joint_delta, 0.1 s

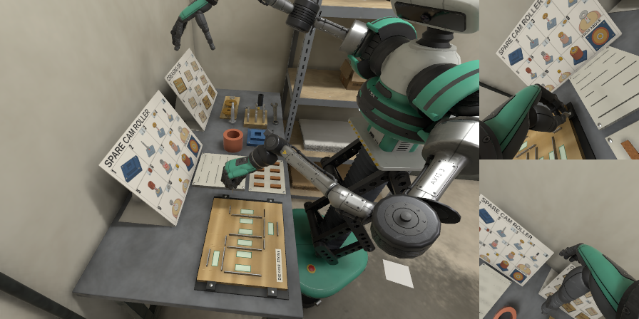R joints 106 24 -77 55 -107 82 -150, 655 -159 432, -3 1 -100, 100 0 -3, 96, tips 15 -12 123, 21 106 124, 4 106 125, -13 107 122, -28 104 102. L joints 56 46 -76 108 23 -67 64, 516 132 83, 11 7 -99, -99 8 -10, 0, tips 15 -41 124, 23 -54 125, 6 -52 125, -10 -43 56, -22 -42 51. Torso joints 364. Base. Camera 506 624 657, -1 -73 -68, -100 -1 3

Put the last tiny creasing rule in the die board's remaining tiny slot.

R500500500501500500501500 L464590500609479483522501t501484494i498507497m499510495r500500500l501501501 B500500500
